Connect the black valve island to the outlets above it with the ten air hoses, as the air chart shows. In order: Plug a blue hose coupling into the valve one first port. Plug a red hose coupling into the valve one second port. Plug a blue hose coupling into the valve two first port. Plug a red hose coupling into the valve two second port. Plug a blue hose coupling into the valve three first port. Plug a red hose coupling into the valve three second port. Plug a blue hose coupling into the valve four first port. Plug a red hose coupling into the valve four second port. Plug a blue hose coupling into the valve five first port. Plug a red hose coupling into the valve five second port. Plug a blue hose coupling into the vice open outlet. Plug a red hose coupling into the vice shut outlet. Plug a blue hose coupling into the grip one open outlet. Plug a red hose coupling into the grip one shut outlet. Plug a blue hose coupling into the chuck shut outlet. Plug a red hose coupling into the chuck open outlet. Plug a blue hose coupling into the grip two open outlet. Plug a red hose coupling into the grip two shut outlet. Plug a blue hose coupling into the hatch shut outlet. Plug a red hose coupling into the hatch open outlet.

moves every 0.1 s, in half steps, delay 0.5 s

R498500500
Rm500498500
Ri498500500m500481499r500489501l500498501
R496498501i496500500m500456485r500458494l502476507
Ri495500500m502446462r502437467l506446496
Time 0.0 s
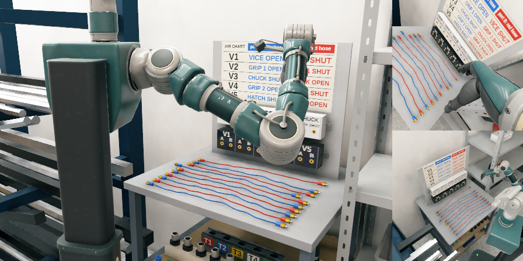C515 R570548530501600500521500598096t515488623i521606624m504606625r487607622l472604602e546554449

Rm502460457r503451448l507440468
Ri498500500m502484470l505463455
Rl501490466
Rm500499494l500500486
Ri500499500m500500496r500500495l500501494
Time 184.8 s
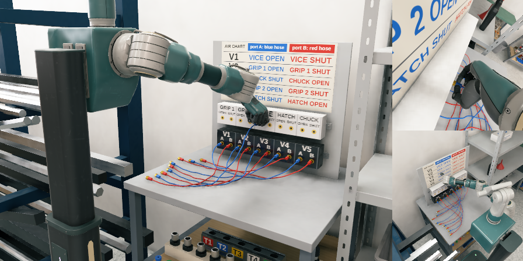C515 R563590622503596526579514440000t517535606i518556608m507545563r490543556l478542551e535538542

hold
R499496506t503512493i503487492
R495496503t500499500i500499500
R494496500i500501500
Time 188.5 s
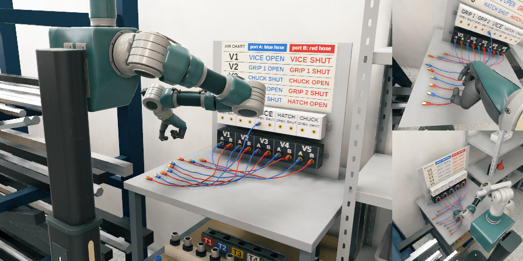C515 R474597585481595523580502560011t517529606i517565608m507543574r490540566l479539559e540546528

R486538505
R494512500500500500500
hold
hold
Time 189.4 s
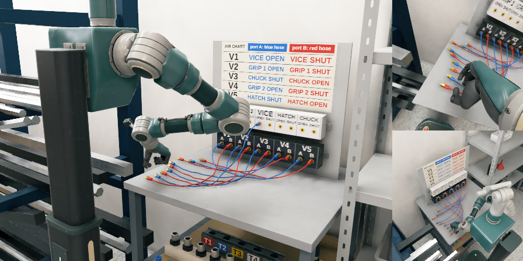C515 R459622586478596519566500575011t517529606i517565608m507543574r490540566l479539559e529560530

R488538507e482514508
R491530504500502500500e487512503
R494524500
R494518499
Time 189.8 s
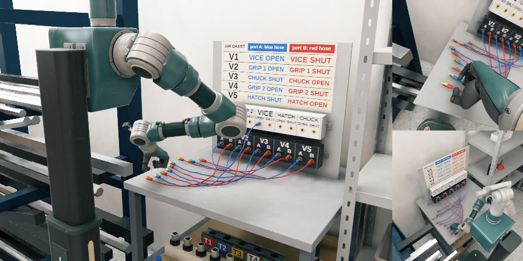C515 R457627587478596519567500574011t517529606i517565608m507543574r490540566l479539559e527563531

R493512496500494500500
R490508491500488500500
R493506494500490500500
R498508500
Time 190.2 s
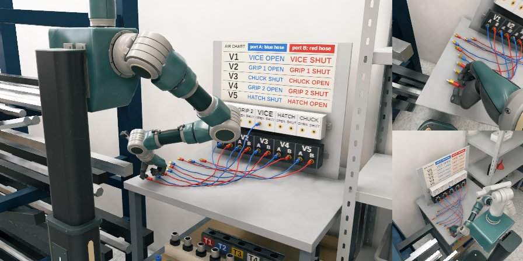C515 R455635589479596520568500574011t517529606i517565608m507543574r490540566l479539559e523567532

R501508504
R501508502
hold
hold
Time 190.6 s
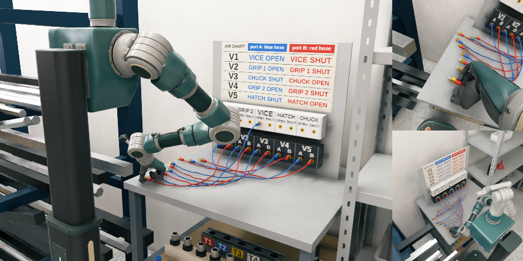C515 R454637588478596518564500577011t517529606i517565608m507543574r490540566l479539559e522568531

R503504505t500505500i501496500
R506502508
R507502506i501496501
R501502502i500496501
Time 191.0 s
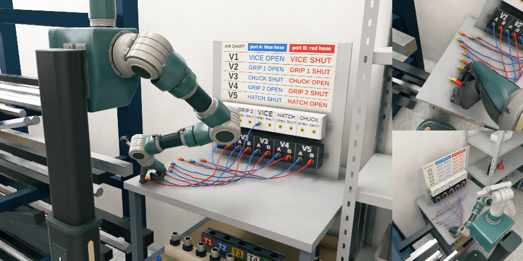C515 R454639588477596518563500578011t518529606i517565607m507543574r490540566l479539559e522568531

Ri500496501
Rt500502500i500495500
Rt500500499i500499499
Rt501504497i501496497m500500498r500500498l500500498
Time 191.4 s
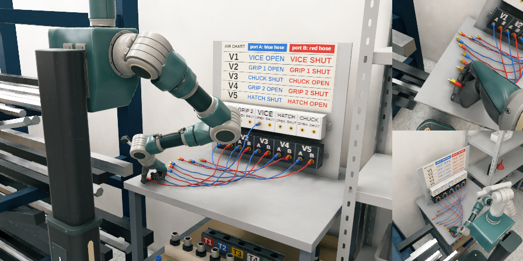C515 R455639589477596518563500578005t518532606i518561607m507543574r490540566l479539559e523568531

Rt501508495i502492495m500500497r500500497l501500497
Rt501509496m500500497r500500497
Rt500506498i500494498m500500497r500500497l501501497
Rt500503500i500497500m500500497r500500497
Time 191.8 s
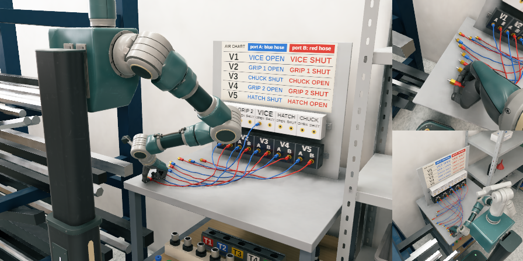C515 R456638590477596519563500577002t518534606i518558608m507543574r490540566l479539559e523567531

Rm500500497r500500497l500500498
Rt500504498i501495498m500500497r500500497l500500498
Rt501506497i501494497m500500497l500500498
Rt501507497i501493497m500500497r500501498l500501498
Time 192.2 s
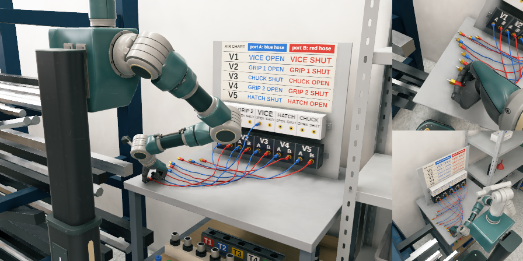C515 R455639589477596518563500577000t518535605i520557606m507544571r490540563l479539557e523567531

Rt501508496i501492496m500500497
Rt501509496i501491496m500501498r500501499l500501499
Rt501511495i502490495m500501498r499501499l500501499
R503490495t501512494i502489494e510488502
R513474491t501514493i502488493r500501499
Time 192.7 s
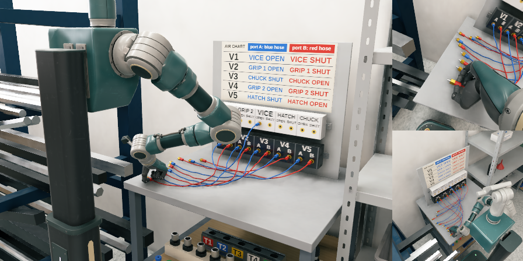C515 R455639589477596518563500577001t518535606i519557607m507544566r490540559l479540553e523567531

R523454489500506500500t501510495i501490495r500501499
R530440487500514502500t501506498i500494498l500501499e533474486
R544426491500522502500i500494497r500501499e535468486
R553416493498530501500t502508496i502492496e536468482
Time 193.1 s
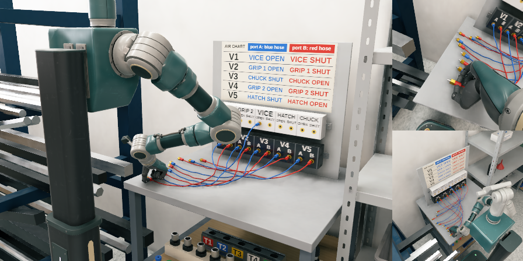C515 R455639589477596518563500577001t518535605i519556607m507544563r490541557l478541552e523567531

R559416496498536501500t502510495i502491495e534470482
R560420499497538503500t502511494i502490494e529472483
R563426504497538503500t502513493i502488493e527472484
R564432506498538501500t502514492i502487492e524472486
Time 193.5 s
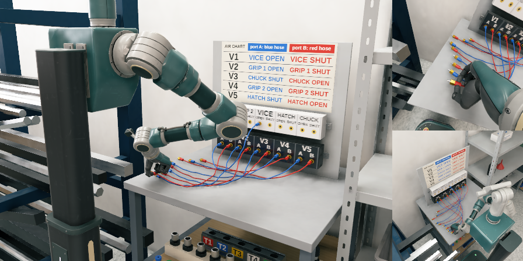C515 R460630587478595519567501574000t517535606i519556608m507545563r490542556l478542551e528563529

R566438509498538501500i503488493e524472486
R568444509497536503500e522470485
R570448510497536503500t501512494i502489494
R572452510498538501500t501508496i501493496
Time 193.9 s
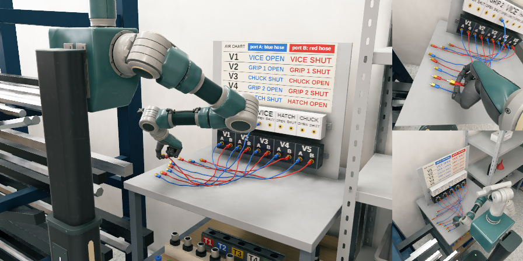C515 R474612586481595523583503555000t518535606i519556608m507545563r490543556l478542550e535556525

R574458511498538501500t501506497i501495497
R578462512497538503500
R579466512497536503500i501494497
R581472514498536501500e513476489
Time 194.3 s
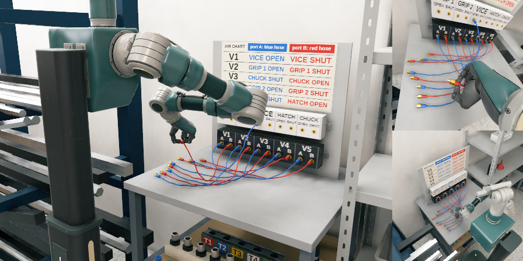C515 R489598587485595527595507530000t518535606i519556607m507545563r490543556l478542550e540550522

R585478515498538501500e512476493
R587484516498538501500
R591490517498538501500
R594494518498536501500
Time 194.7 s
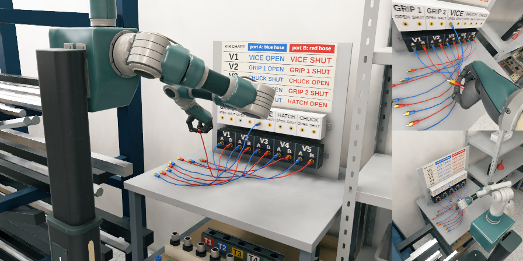C515 R506589589490595528599510502001t518535606i519557608m507545563r490543556l478542550e544546518

R596504518497536503500
R598512521498536501500t501507497i501493497
R594518526498528500500t501508496i501492496e497492520
R588522529500520500500t501510495i502491495e496490522
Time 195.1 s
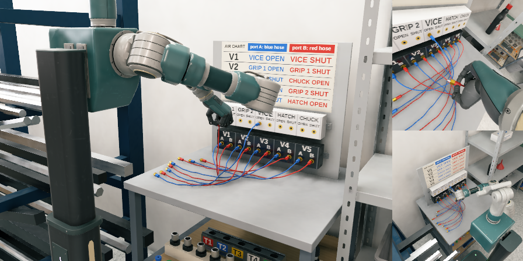C515 R525584593495596528596512474001t518535606i519557608m507545563r490543556l478542550e546541516

R571522529500512500500t501511494i502490494
R551522527t502512493i503488493
R526512519t502514493
hold
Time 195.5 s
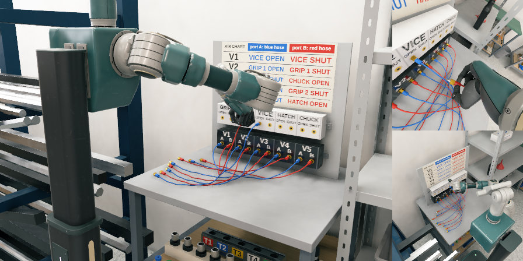C515 R547585597500596526585514449001t518535606i518557608m507545563r490543556l478542550e546540518

Rt502512494
Rt501508496i501492496
Rt501506497i501494497
hold
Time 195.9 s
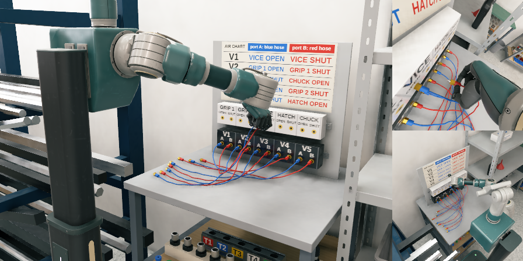C515 R564590603502597525579514440000t518535606i519556608m507545563r490543556l478542550e545539523

hold
hold
hold
R507498514502502499500
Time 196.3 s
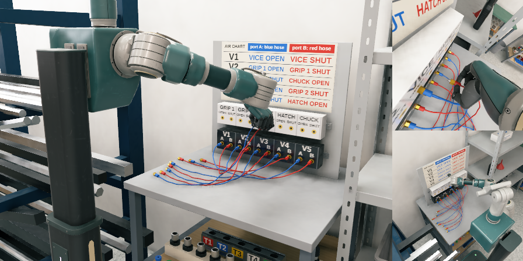C515 R565590604502597526579514441000t518535606i519556608m507545563r490543556l478542550e545539523

R517500529503504497500
R524500537503506497500
R520498534505506497500
R513496522
R505498512
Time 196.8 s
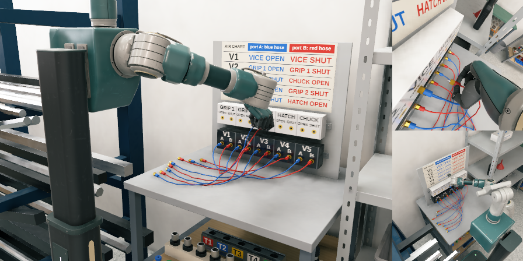C515 R565590604502597526579514441001t518535606i519556608m507545563r490543556l478542550e545539524

R502498507
R502498507
R502498507
R500498506
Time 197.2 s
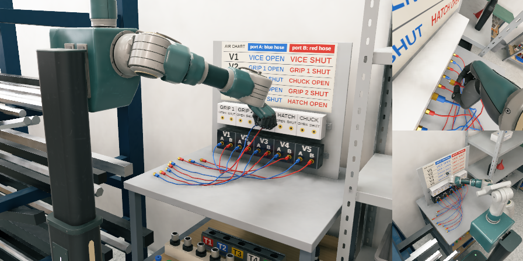C515 R570591611505596528577514438001t518535606i519556608m507545563r490543556l478542550e542539530

R500496508
R502498509t501508497i501493496
R500498506t502509496i502491495
Rt502510495i502490494
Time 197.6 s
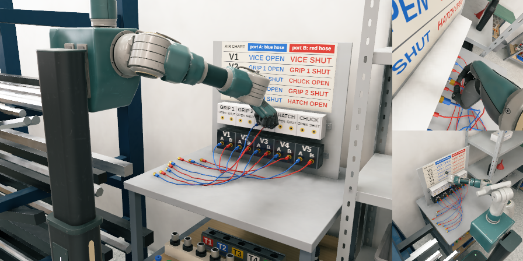C515 R571591613505596529577514438001t518535606i519556608m507545563r490543556l478542550e541538532

Rt503511494i503489493
Rt503513493i503488492
Ri501486491
Ri498486490
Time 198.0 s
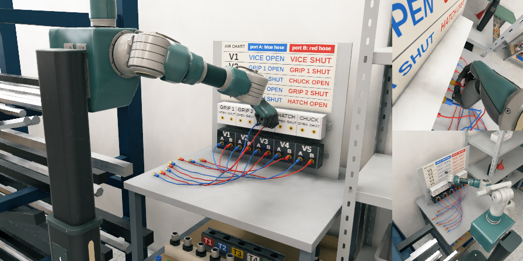C515 R572591614505596529577514438000t517535606i518556608m507545563r490543556l478542550e540538534

Ri503487492
hold
hold
hold
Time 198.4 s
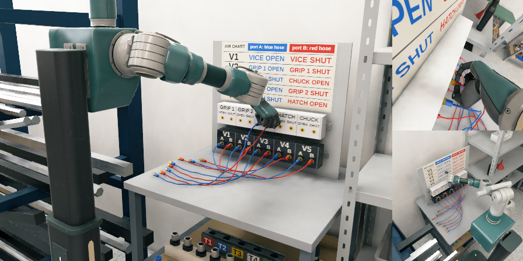C515 R573591614505596528577514437000t517536606i524557609m507545563r490543556l478542550e540538534

hold
hold
hold
R501498502
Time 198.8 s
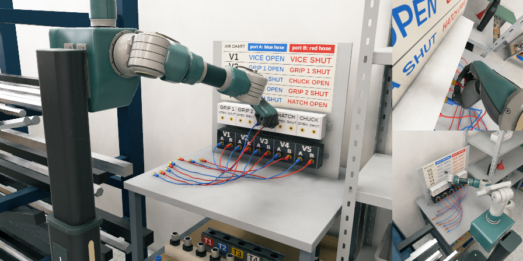C515 R572591615505596529577514438000t517535606i519557608m507545563r490543556l478542550e540538534

R503498503t504519489i504482487l501499501
R505498505t505521487i505479485
R504498509t505522486i505478484
R505498512
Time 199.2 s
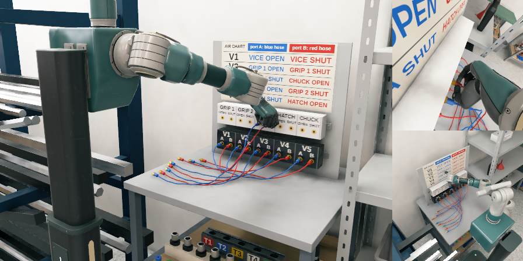C515 R572591615505596529577514438000t517535606i519557608m507545563r490543556l478542550e540538534

R505498514
R507496514
R506496516
hold
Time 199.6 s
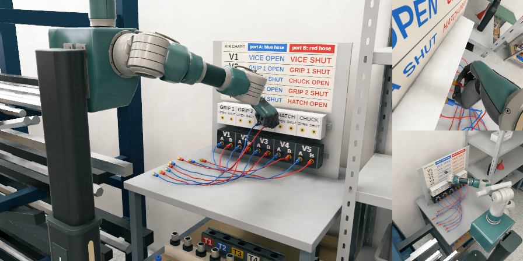C515 R572591615505596528577514438000t516536606i518556608m507545563r490543556l478542551e540538535

hold
hold
hold
hold
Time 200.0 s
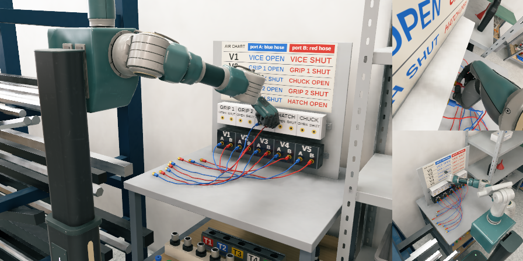C515 R573591616505596529577514438000t516536606i518556608m507545563r490543556l478542551e539538536

R499496506t503512494i503488493
R495496503t500499500i500499500
R494496500i500501500
R490498498t500498500i500501500e505494495
R489500495t500497500i500501499
R487498493t500497500i500502499
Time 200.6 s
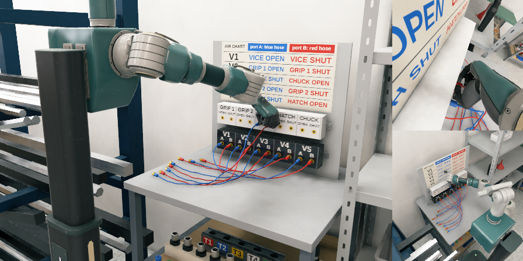C515 R573591616505596528577514438000t516536606i518556609m507545563r490543556l478542551e538538537

R489498493t501493501i499508499m500499504r500500503l500499502
R492496492t501496501i499508499m500498507r500499504l500498505
R486480488t501497500i499505499m500499509r500498507l500499504
R476462481t501500500i500500499
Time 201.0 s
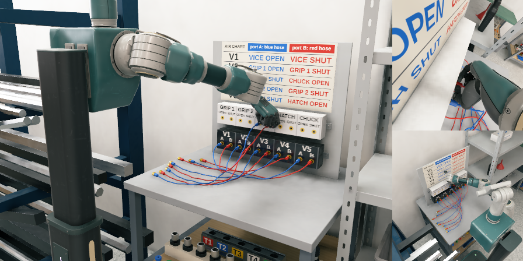C515 R573591616505596529577514438002t515535606i518559609m507545563r490543556l478542551e539537536

R453450474500494500500i500498500m499501504r499501503l500500502
R432450466500486498500t501500500r500500502
R414456464500478498500m500500502r500500502l500500502
R402468465499470498500m500500501e515496465
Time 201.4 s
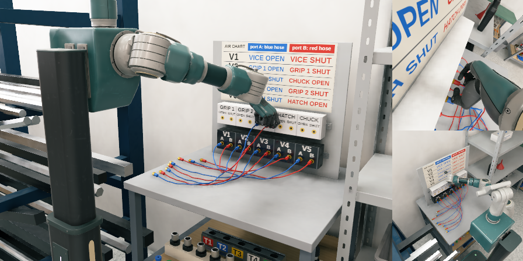C515 R571590615505596529577514438011t516529606i517567608m507543568r490542559l478540555e540537534

R397480467499466498500r500499501l501500501e511498472
R396490469500464498500r500499501l501500501e508502477
R395498473500462498500
R397504476501462496500l500499501
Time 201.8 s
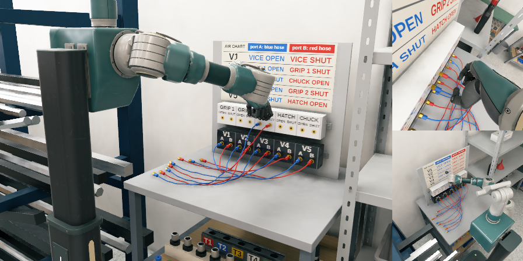C515 R561580609505595530581514444011t517529606i517566608m506544573r490541564l478540557e544536528

R401510477499462496500
R403514477499462498500
R404518482500462498500e495510505
R405522484501462496500e494510509
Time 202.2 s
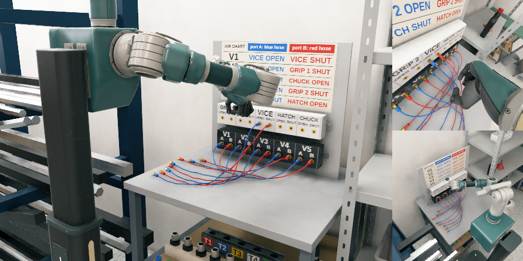C515 R539576602500595531593511466011t517529606i517566608m506543574r490540566l479540559e547536521

R407526484501462496500e488516514
R409532485500462498500e486522513
R408538487500462498500e483524516
R410542487501464496500e480524522
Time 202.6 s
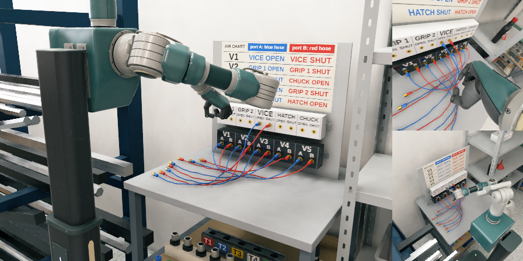C515 R518578597494595530599508494011t517529606i517566608m506543574r490540566l478539559e546539520

R409550491501462496500e478528523
R413558494503462497500e474530522
R416568497501464496500e472534520
R423576501501466496500e468534519
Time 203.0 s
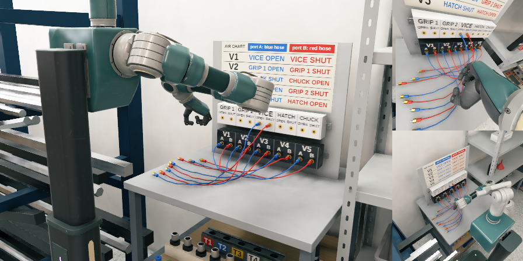C515 R498585594488595528597505522011t517529606i517566608m506543574r490540566l478539559e543542523

R433584505500470498500e469534515
R442588508502476499500e468534512
R458582512502486499500e468534511
R472568511e474530506
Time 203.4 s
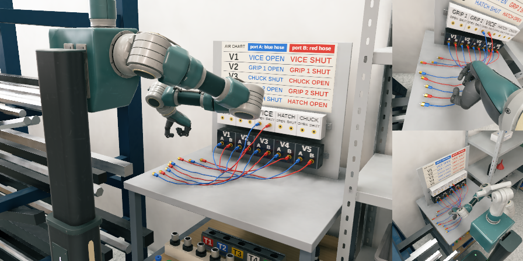C515 R479596593484595525588502548011t517529606i517566608m506543574r490540566l478539559e538549529

R488538507
R496512501
hold
hold
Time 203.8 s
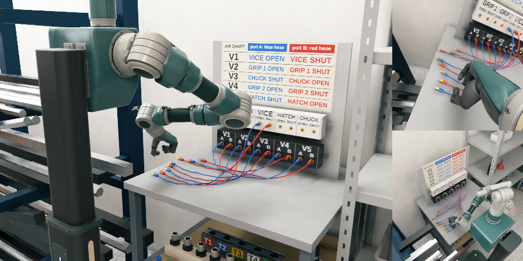C515 R466615594481596523576499565011t517529606i517566608m506543574r490540566l478539559e531556533

hold
R490518506500504500500
R483538510498506500500
R481544512498506500500
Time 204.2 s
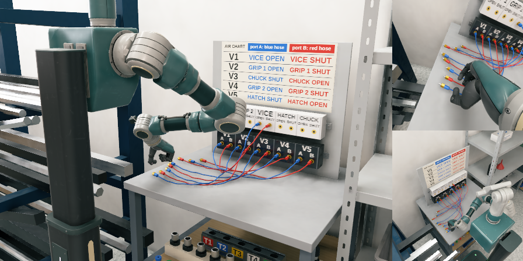C515 R463622596481596523576499566011t517529606i517566608m506543574r490540566l478539559e527561534

R485542511500506500500e475518508
R488538507
R490530506
R493524502
R494518499500498500500
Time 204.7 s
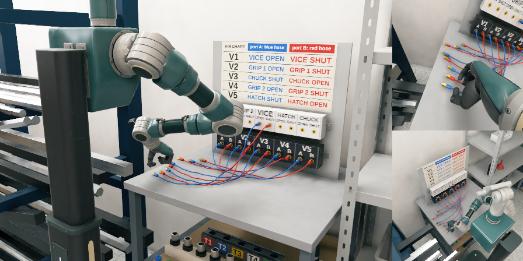C515 R462626597482596522577500564011t517529606i517566608m506543574r490540566l478539559e524563535

R493512494500494500500
R490508491500488500500
R493510494
R500510502
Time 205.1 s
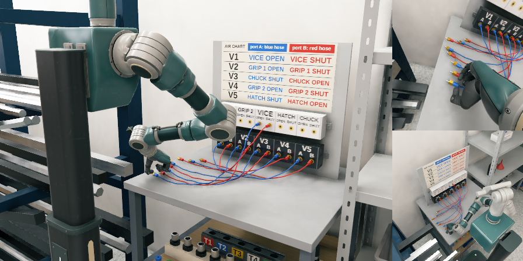C515 R460634599482596523579500562011t517529606i517566608m506543574r490540566l478539559e519567536

R500508502
R498506501
R498504500
hold
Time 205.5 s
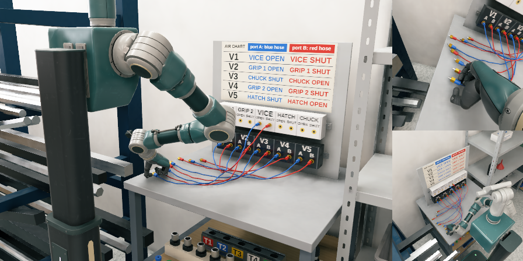C515 R458637598481596522576500565011t517529606i517566607m506543574r490540566l478539559e519568535

hold
R503504503t500505501i500496501
R507504504e507492504
R505504503i501496500
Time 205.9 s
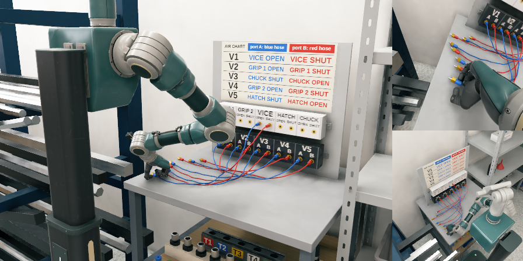C515 R459639599481596522575500566011t517529606i517566607m506543574r490540566l478539559e519568535

Ri501495500
hold
Rt499502500i500495500
Rt500499499i500499499
Rt500504498i500496498m500500498r500501498l500500499
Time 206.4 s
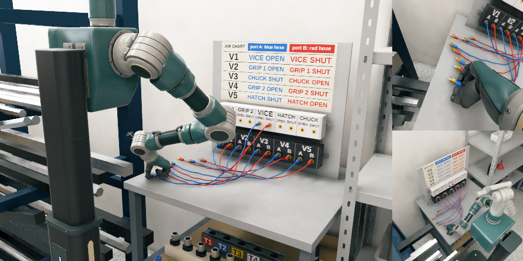C515 R459638599480596522575500566006t518532606i518562608m506543574r490540566l478539559e519568535

Rt501508496i502493496m500500497r500500497l501500497
Rt501510496i502492496m500500497r500500497
Rt501510496i502491496m500500497r500500497l501501497
Rm500500497r500500497
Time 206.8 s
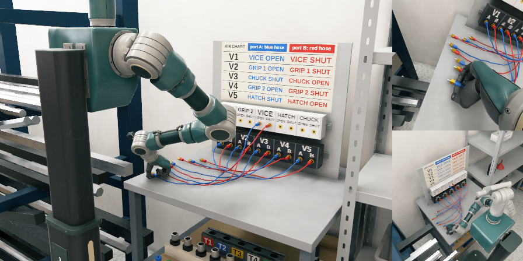C515 R460638599480596522575500566002t518533606i519558608m506543574r490540566l478539559e519567535

Ri500491496m500500497r500500497l500501498
Rm500500497r500500497l500500498
R500500498t501511495i501489494m500500497l500500498
R505490495t502512494m500500497r500501497l500501498
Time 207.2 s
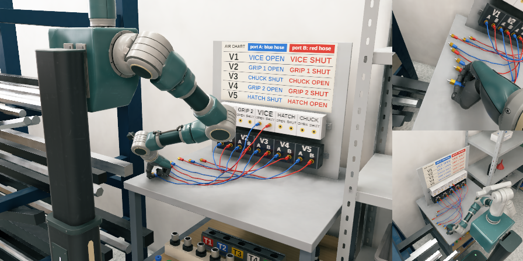C515 R460639599481596522575500566000t518535605i520557607m506543571r490540563l479539557e519567535

R513476491t502513493i502487493m500500497l500501498
R519456488500506500500t502509496i500491496m500501498
R526444488500516502500t501505498i499494498m500501498r499501499l500501499e527480492
R534432490497526503500t501506497m500501499l500501499e524478494
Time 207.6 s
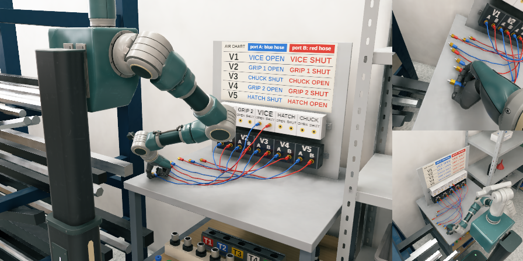C515 R460639599481596522575500566000t518535605i519557607m506543567r490540560l479540554e519567535

R539424493497532503500t501508496i500492495r500502499e522480493
R540424498498534501500t501509496i501490494e517482498
R538428504498536501500t501511495i502489493e512484503
R537432507497536503500t502512494i503488492e507486506
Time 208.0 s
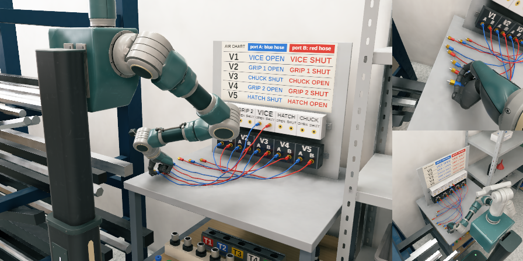C515 R463634598481596522576500565000t518535606i520556607m506544564r490541557l478541552e523565533

R536434511497536503500t502513493i503487491e504486507
R537436516497536503500e501486513
R536440520498536501500i503487492e499486518
R535444525498536501500e496486522
